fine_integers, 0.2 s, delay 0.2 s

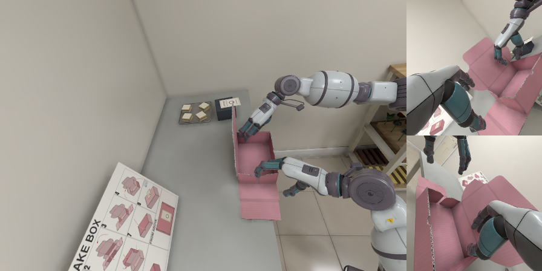R 734 -189 914, 38 15 -91, 33 90 28, 40, tips 21 28 153, 30 88 155, 6 89 154. L 574 32 949, 52 8 -85, -85 11 -51, 92, tips 21 -4 154, 30 -117 155, 6 -116 155. Base. Camera 532 406 1549, 44 -57 -69, -87 -47 -17
73415,-18942,91384,5388,27175,3155,4047,2114,2765,15295,3003,8840,15464,567,8864,15417,57354,3154,94902,-17886,19573,-4177,9222,2143,-373,15397,2959,-11665,15532,618,-11604,15456,0,0,0

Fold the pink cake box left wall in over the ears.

72932,-18195,89484,9379,27426,2549,4043,2129,2775,15297,3001,8818,15459,568,8857,15420,56980,2332,94967,-18651,17301,-3761,9249,2147,-289,15296,2961,-11678,15482,666,-11545,15457,-3,3,2
